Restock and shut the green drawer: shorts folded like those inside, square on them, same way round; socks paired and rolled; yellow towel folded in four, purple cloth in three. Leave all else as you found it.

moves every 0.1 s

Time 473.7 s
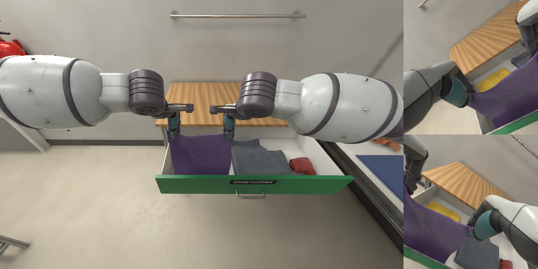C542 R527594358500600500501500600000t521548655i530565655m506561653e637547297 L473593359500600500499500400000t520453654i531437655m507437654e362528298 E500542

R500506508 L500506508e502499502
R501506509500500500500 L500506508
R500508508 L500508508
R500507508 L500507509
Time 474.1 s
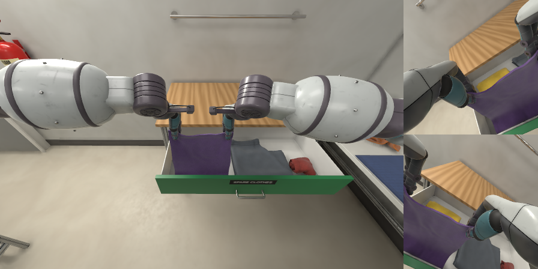C542 R527597362500600500501500600000t521548655i530565655m506561653e636548298 L473596362500600500499500400000t520453654i531437655m507437654e363528299 E500542

R500507508 L500507508
R500507508 L500508507
R500508507 L500508508
R500508508 L500508508
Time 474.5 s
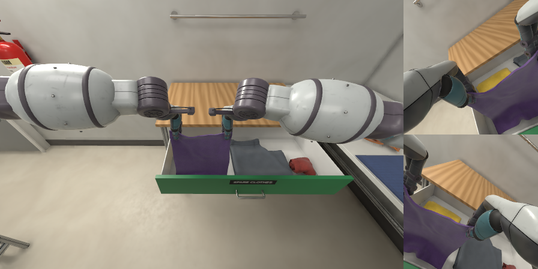C542 R527600365500600500501500600000t521548655i530565655m506561653e636550299 L473600366500600500499500400000t520453654i531437655m507437654e364530300 E500542

R500508508 L500508508
R500508508 L500509508
R500509507 L500509507
R500509508 L500509507
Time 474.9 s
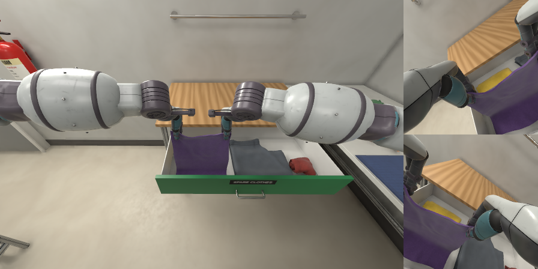C542 R527604369500600500501500600000t521548655i530565655m506561653e635552299 L473603369500600500499500400000t520453654i531437655m507437654e365533301 E500542

R500509508e498501502 L500509507e503501502
R500509507 L500509508
R501509507 L500509508
R500510507 L500509507
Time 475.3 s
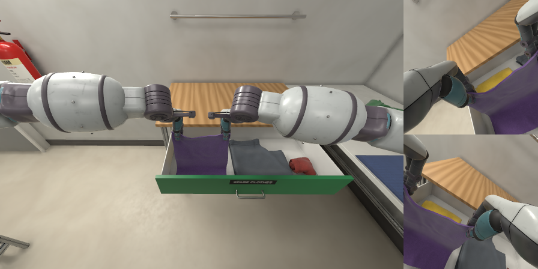C542 R527608372500600500501500600000t521548655i530565655m506561653e634553300 L474607372500600500499500400000t520453654i531437655m507437654e367534302 E500542

L500505504
R500502502 L500502501
hold
hold
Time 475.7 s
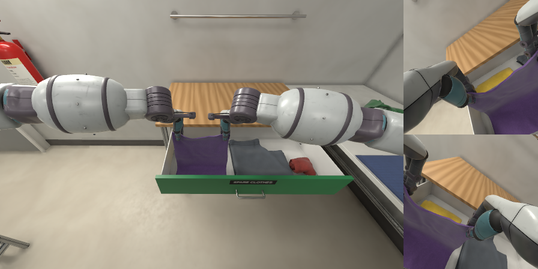C542 R527610373500600500501500600000t521548655i530565655m506561653e633554300 L474609373500600500499500400000t520453654i531437655m507437654e367535303 E500542

hold
R500500500
hold
L499500500
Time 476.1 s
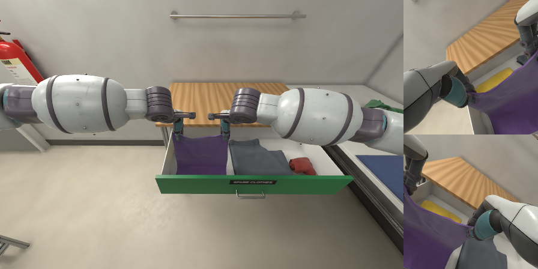C542 R527610373500600500501500600000t521548655i530565655m506561653e633554300 L474609373500600500499500400000t520453654i531437655m507437654e367535303 E500542

hold
L500500500
hold
hold
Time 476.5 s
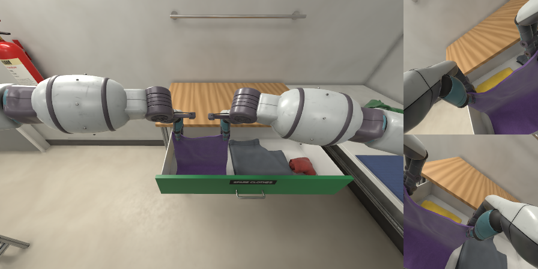C542 R527610373500600500501500600000t521548655i530565655m506561653e633554300 L473609373500600500499500400000t520453654i531437655m507437654e367535303 E500542

hold
hold
hold
hold
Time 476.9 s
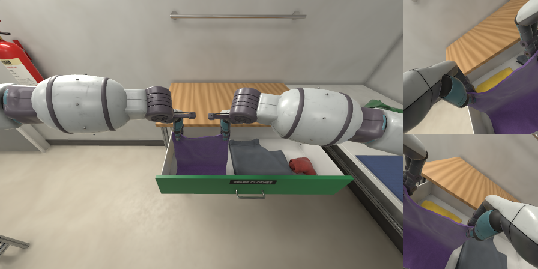C542 R527610373500600500501500600000t521548655i530565655m506561653e633554300 L473609373500600500499500400000t520453654i531437655m507437654e367535303 E500542

hold
hold
hold
hold
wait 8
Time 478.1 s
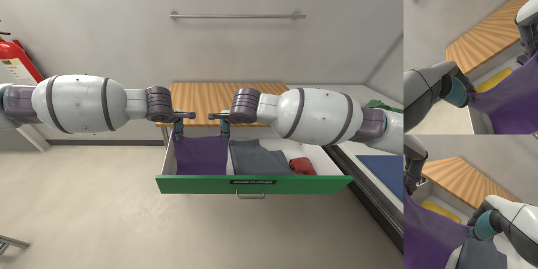C542 R527610373500600500501500600000t521548655i530565655m506561653e633554300 L473609373500600500499500400000t520453654i531437655m507437654e367535303 E500542

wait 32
R500502497 L500502498
R500503495499500500500 L500504495499500500500
R500504493 L500505493
R500504493499500500500 L500504493499500500500
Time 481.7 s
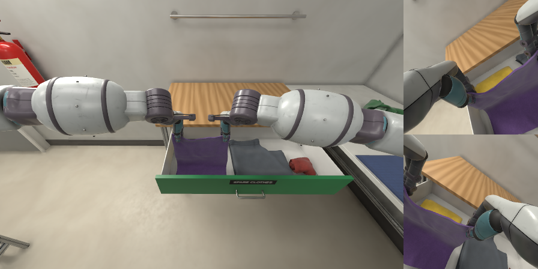C542 R527611371500600499501501600000t521548655i530565655m506561653e634554300 L474610372500600499499499400000t520453654i531437655m507437654e367535302 E500542

R500505493 L499504493
R500505493499500500500 L500504494499500500500
R500506493498500500500 L500505493
R500506493 L500505493499500500500
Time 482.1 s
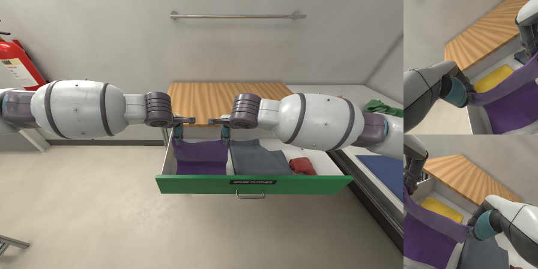C542 R527613368500600498501502600000t521548655i530565655m506561653e634556299 L473612369500600498499498400000t520453654i531437655m507437654e366537302 E500542

R500505493 L500505493
R500504493499500500500 L500505493499500500500e500497500
R500505492e501498499 L500506492498500500500e500498500
R500506492498500500500 L500505492
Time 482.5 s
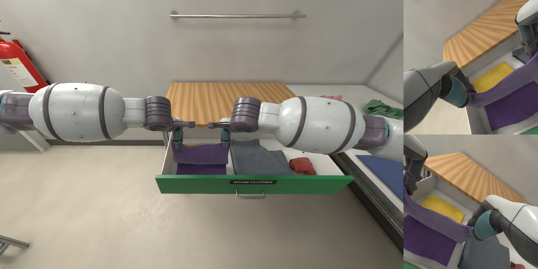C542 R527614365500600497501503600000t521548655i530565655m506561653e635556298 L473614366500600497499497400000t520453654i531437655m507437654e366536301 E500542

R500505492 L500505492498500500500
R500506492498500500500 L500506491
R500506492 L500506491498500501500
R500506491498500500500 L500506491
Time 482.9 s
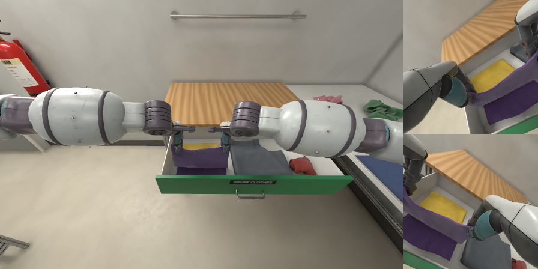C542 R527618362500600494501506600000t521548655i530565655m506561653e635557298 L473617362500600494499494400000t520453654i531437655m507437654e365538301 E500542

R500506491 L500506492498500500500
R500506491498500500500 L500506491
R500507491 L500506492499500500500
R500507492498500500500 L500507492498500500500
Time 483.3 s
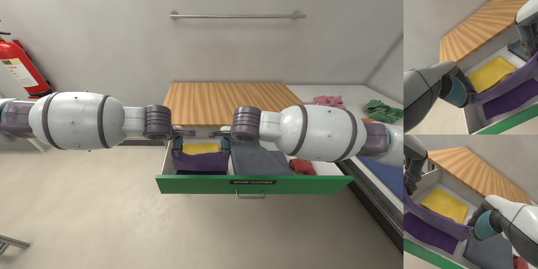C542 R527620357500600492501508600000t521548655i530565655m506561653e636558297 L473619358500600492499492400000t520453654i531437655m507437654e365540301 E500542

R500507493 L500507493
R500507493498500500500 L500507493498500500500
R500507493497500500500 L499508493497500500500
R500507493497499500500 L499508493497500500500e500500500
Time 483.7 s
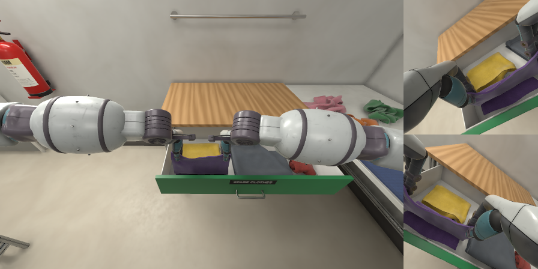C542 R527623354500599489501511599000t521548655i530565655m506561653e636560296 L473622355500599489499489401000t520453654i531437655m507437654e364541300 E500542

R499508494498499500500 L500508493498500500500e501499501
R500508493498500500500 L500507494498500500500
R500508493497500500500e500500500 L500508494497500500500
R500508494497500500500e500499500 L500508494497500500500
